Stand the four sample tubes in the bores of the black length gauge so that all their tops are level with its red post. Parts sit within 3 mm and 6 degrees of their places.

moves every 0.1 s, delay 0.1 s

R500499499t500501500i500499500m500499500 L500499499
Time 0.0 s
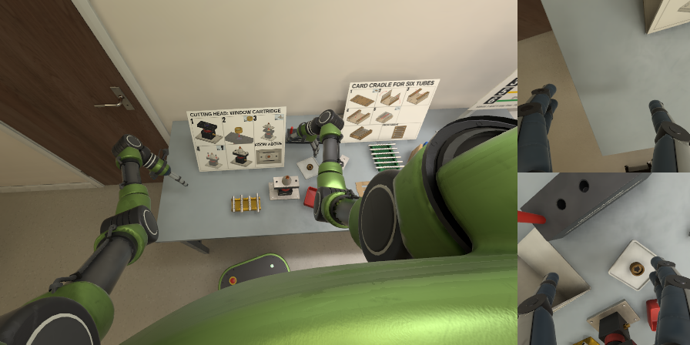C563 R546714392500600502589501455126t500425646i512574647m488574647e548648298 L396714350500600501596501471126t500575645i512426647m488426647e415637278

R500495499t500509500i500491500m500491500 L500497499
R501488499t500512500i500488500m500488500 L500493499
R510481497501499500500t500511500i500489500m500489500 L496494502
R523477495501498500500t500510499i500490499m500490499 L489500506501499501500
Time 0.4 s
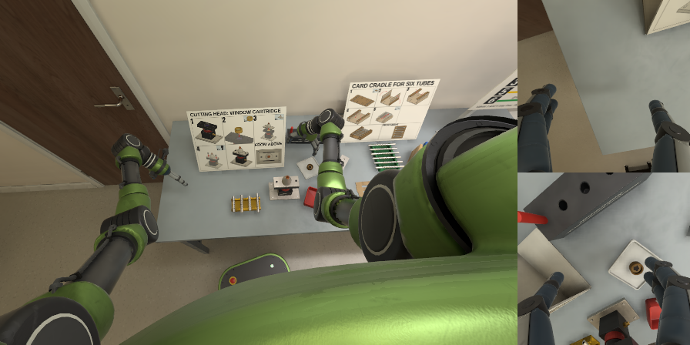C563 R546712393500600503589501455112t500435646i512564647m488564647e548648298 L396713350500600501596501471126t500575645i512426647m488426647e415637278

R522475484503493501500t500511500i500489500m500489500 L479505507503496502500
R507475470506487501500t500511500i500489500m500489500 L470506504505492504500
R481478459509481501500t500512500i500488500m500488500 L464499494508488505500
R458480456511477501500t500511500i500489500m500489500 L463488483511485506500
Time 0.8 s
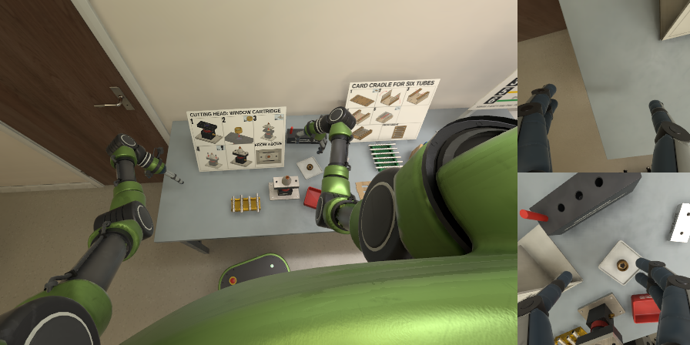C563 R555703387498600507593504464087t500447646i512551647m488551647e554649294 L394714353497600504597504477126t500575645i512426647m488426647e416634280

R441481458512476500500t500511500i500489500m500489500 L465478474512484507500
R433482460513476500500t500511500i500488500m500488500 L469472469513483507500
R431484462514476499500t500512500i500488500m500488500 L472469468513483506500
R432485464515477499500t500512500i500488500m500488500 L475468468513483505500
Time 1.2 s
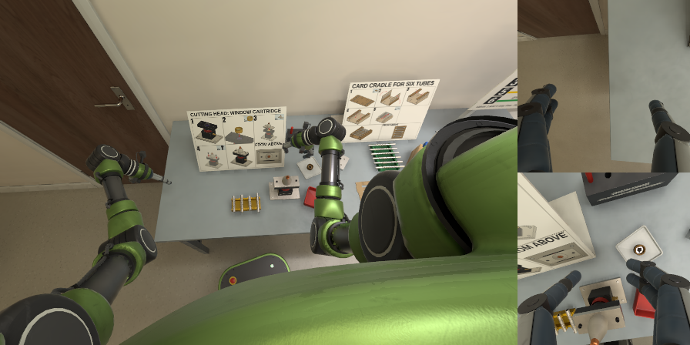C563 R529697372494597522600507495057t500462646i512536647m488536647e544655273 L376707344487597518599514499126t500575645i512426647m488426647e415645263

R432485465515478498500t500512500i500488500m500488500 L476467468513483504500
R432484465515479498500t500513500i500488500m500488500 L477466468513483504500
R432484464516480498500t500513500i500487500m500487500 L477466468514483503500
R432483464516481498500t500505499i500496499m500496499 L477465468514483502500
